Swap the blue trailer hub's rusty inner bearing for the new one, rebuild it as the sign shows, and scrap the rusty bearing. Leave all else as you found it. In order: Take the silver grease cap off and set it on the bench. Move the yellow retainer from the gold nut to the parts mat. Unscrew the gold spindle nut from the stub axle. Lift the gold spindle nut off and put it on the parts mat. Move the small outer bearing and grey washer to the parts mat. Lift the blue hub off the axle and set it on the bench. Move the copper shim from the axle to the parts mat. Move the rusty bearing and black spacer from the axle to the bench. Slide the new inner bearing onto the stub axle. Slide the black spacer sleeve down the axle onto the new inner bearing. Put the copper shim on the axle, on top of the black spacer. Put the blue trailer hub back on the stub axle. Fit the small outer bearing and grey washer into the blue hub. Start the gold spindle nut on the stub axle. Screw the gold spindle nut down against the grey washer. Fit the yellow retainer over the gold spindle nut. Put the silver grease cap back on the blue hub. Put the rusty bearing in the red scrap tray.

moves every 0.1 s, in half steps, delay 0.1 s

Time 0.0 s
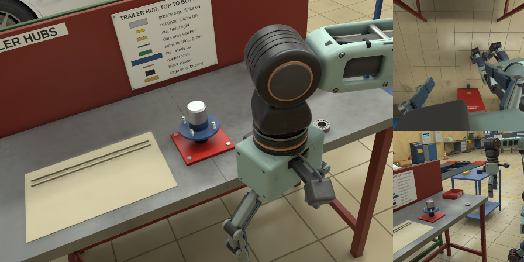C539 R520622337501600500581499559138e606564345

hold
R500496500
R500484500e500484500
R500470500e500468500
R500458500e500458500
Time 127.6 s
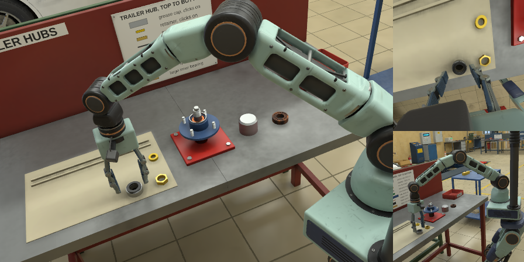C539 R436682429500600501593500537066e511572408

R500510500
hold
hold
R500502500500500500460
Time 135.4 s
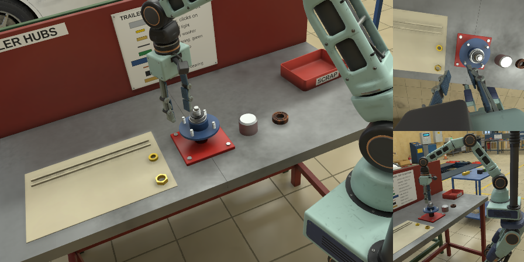C539 R472650458500600500570500571050e542549416

R450558433500468500500
R453566440500468500500
R458574445498468501500
R467578458499468503500
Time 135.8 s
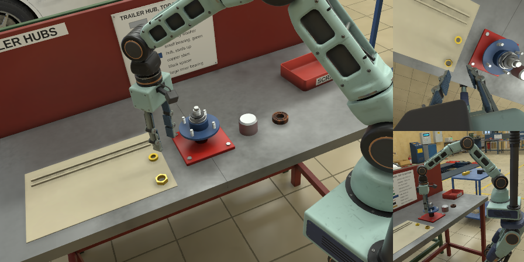C539 R461662444501600501550499587050e533553415

R478576473501468502500
R490558485500468500500
R497538493498470501500
R500518500499480503500
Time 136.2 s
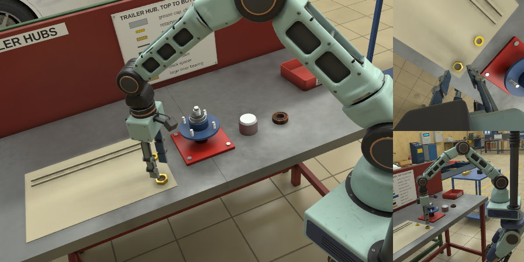C539 R455678437501600500527499596050e526560417

R500504500
hold
hold
R501512502
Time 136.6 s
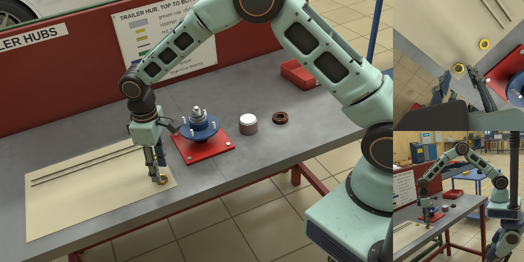C539 R455680437500600500518500598050e526561418

R501524502
R500534500
R500534500
R500524500
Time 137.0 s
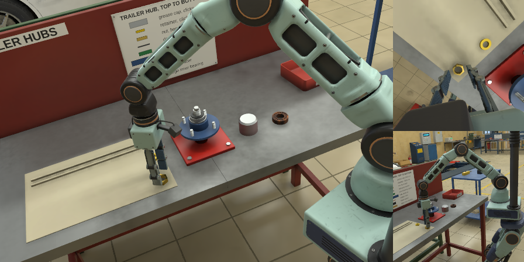C539 R455684437500600500519500598050e524563419

R500510500
hold
hold
R500500500502500499460
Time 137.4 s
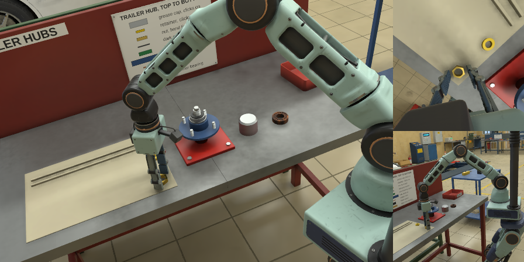C539 R455688437500600500519500598050e523564419

R500500500502500499460
R500500500500500500460
R500500500500500500460
hold
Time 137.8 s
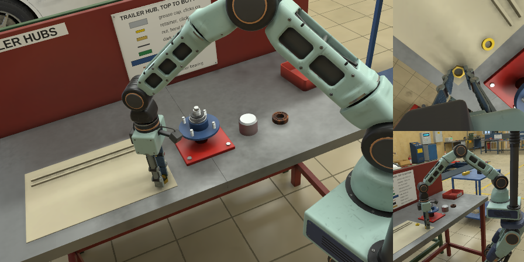C539 R455688437500600500519500598031e523564419

hold
hold
hold
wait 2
R500486500500484500500
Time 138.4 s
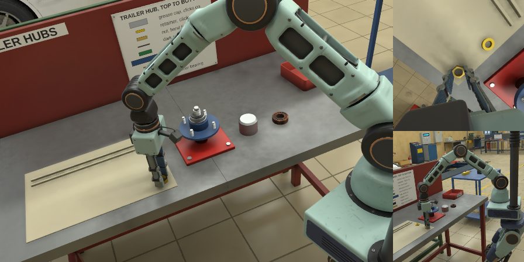C539 R455688437500600501519499598031e523564419

R500466500500468500500
R502436504500462500500
R505414506500462500500
R511400513499464498500
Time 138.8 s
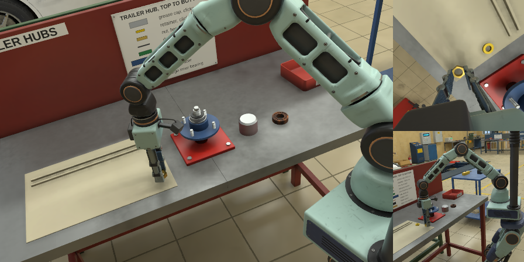C539 R455680437500600501500499600031e526561419

R518398523499464498500
R527404538499462498500
R538416551500462500500
R549436565500462500500
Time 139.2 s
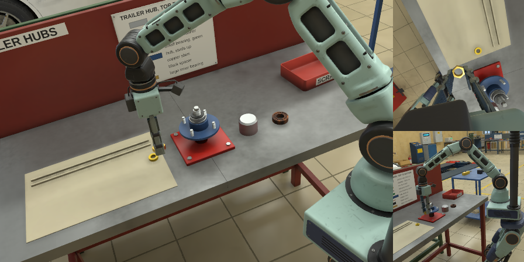C539 R459658442500600500472500596031e536554420

R556452575499462498500
R562474583499464498500
R563492585502464499500
R562506583502462499500
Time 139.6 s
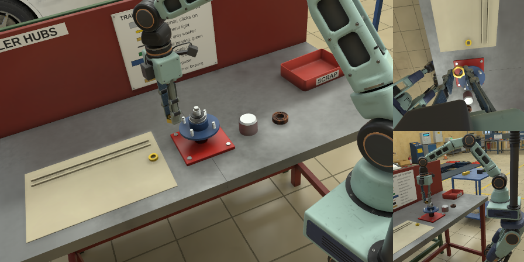C539 R471648458500600500446500584031e547550424

R556512575502462499500
R540516556500462500500
R526512534500458500500
R511506517502434499500
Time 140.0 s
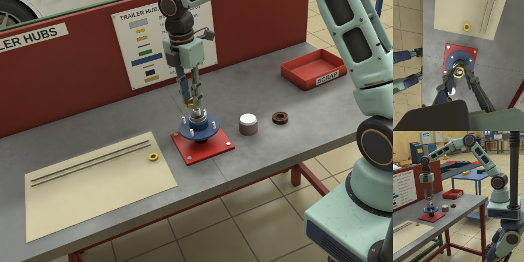C539 R483650474500600500425500566031e553551430

R503500505502408499500
R500500500502396499500
R500500500500394500500e521510525
R502500499500394500500
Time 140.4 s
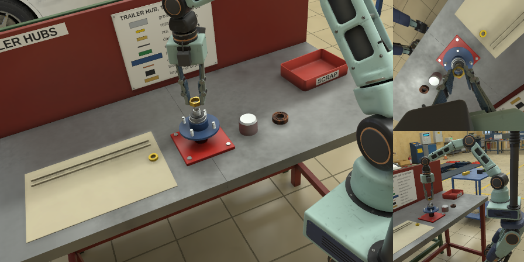C539 R484650476500600500400500509031e556552434

R500500500500394500500
R499500498500394500500
R500500500500402500500
R500500500500438500500
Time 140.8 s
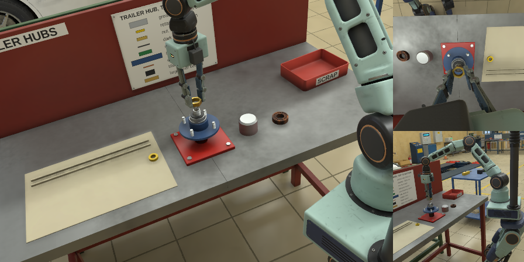C539 R484650476500600500424500435031e560555440

R500500500
hold
R500500500500500500500
hold
R500502500
R500514500
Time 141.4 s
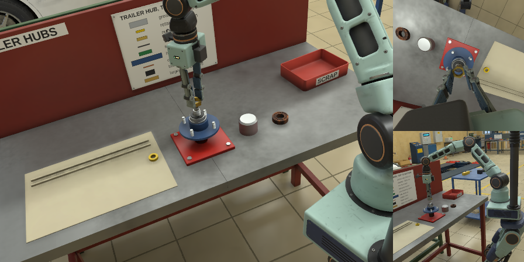C539 R484650476500600500445500416031e561556442

R500526500
R500532500
R500530500
R500522500
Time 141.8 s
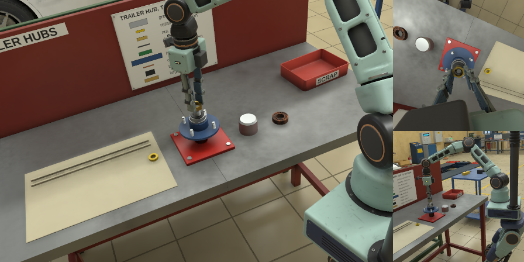C539 R484655476501600500445500416031e560558443

R502514499500506500500
R503506501502544499500
R503506501500586500500
R503506501500606500500
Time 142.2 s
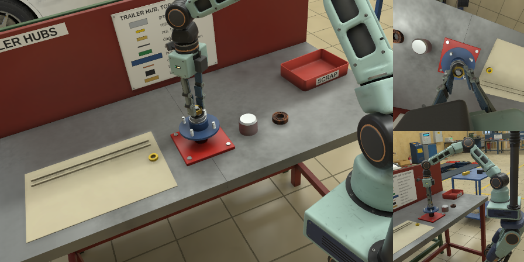C539 R484658476500600500435500424031e559558443

R502506499500608500500
R502506499500608500500
R502506499500608500500
R500506500498608501500
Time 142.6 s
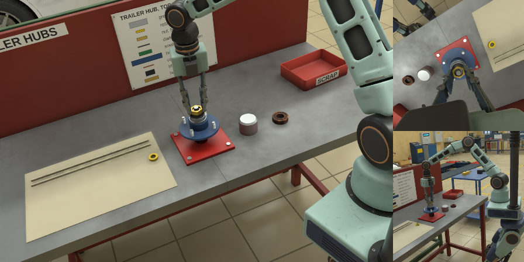C539 R484658476500600500400500493031e556555437

R500506500498608501500
R500506500498608501500
R500506500498608501500
R500506500498610501500
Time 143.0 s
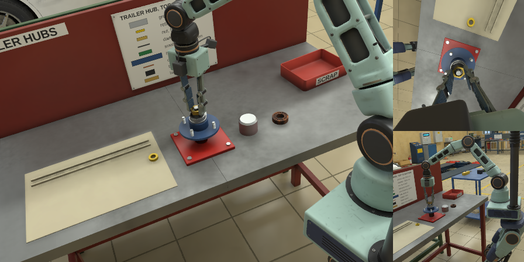C539 R484658476500600500426500567031e552553432

R500506500498608501500
R500506500498608501500
R500506500499610503500
R500506500499608503500
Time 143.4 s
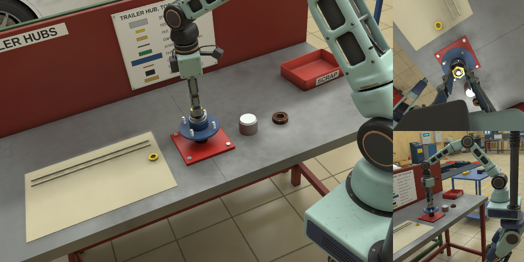C539 R484658476501600500498500600031e548552428

R500506500498608501500
R501506502498608501500
R501506502499610503500
R501506502499608503500
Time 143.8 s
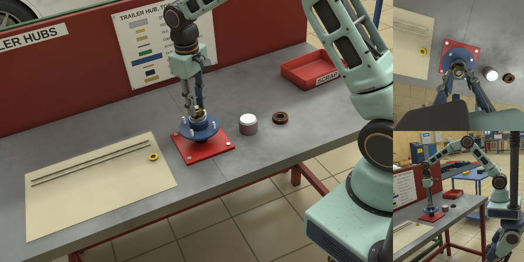C539 R484658476501600501570499571031e544551424

R501506502499610503500
R501506502499610503500
R501506502499610503500
R501506502499610503500
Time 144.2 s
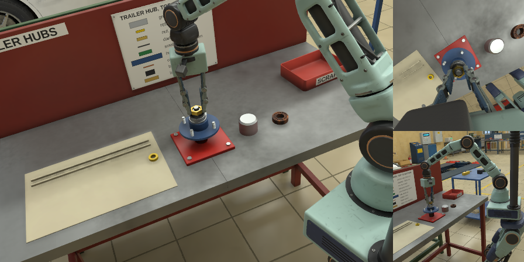C539 R484658475501600501600499498031e541551420

R501506502499608503500
R501506502499608503500
R501506502499608503500
R501504502499608503500
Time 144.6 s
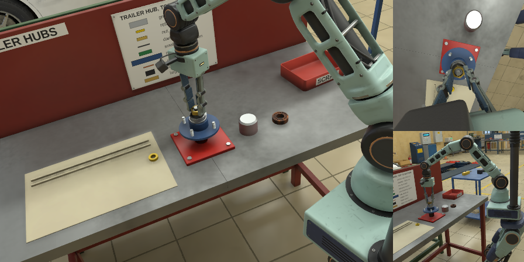C539 R484658476501600500568500426031e537551416

R500502500501610502500
R500500500500610500500
R500498500498610501500
R500496500501606502500e489504486
